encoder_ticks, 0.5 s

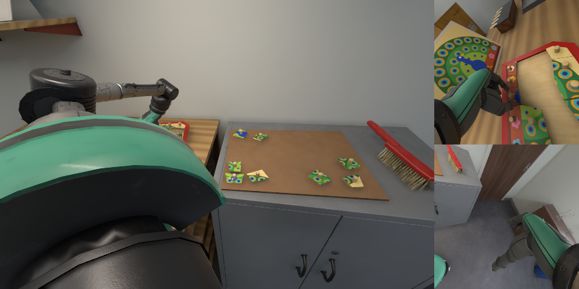R joints 109 96 -60 138 -82 94 -138, 320 -300 1205, -1 0 -100, 100 0 -1, 96, tips 15 -12 123, 21 106 124, 4 106 125, -13 107 122, -28 104 102. L joints 66 106 -85 72 78 -98 138, 127 750 944, -1 1 -100, 99 -17 -1, 15, tips 15 -26 124, 15 -68 126, 6 -44 74, -10 -40 66, -21 -39 59. Torso joints 290. Base. Head 60 35. Camera 79 77 1359, 36 71 -60, 86 -50 -7
3292,3143,1367,3617,1111,3117,482,96,15,-12,123,21,106,124,4,106,125,-13,107,122,-28,104,102,2794,3249,1086,2871,2941,930,3615,15,15,-26,124,15,-68,126,6,-44,74,-10,-40,66,-21,-39,59,290,0,0,2048,2732,2443

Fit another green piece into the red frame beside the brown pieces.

3292,3142,1367,3617,1110,3117,483,96,15,-12,123,21,106,124,4,106,125,-13,107,122,-28,104,102,2798,3155,1243,2802,2829,826,3516,15,15,-26,124,15,-68,126,6,-44,73,-10,-40,66,-21,-39,58,290,0,0,2048,2731,2443
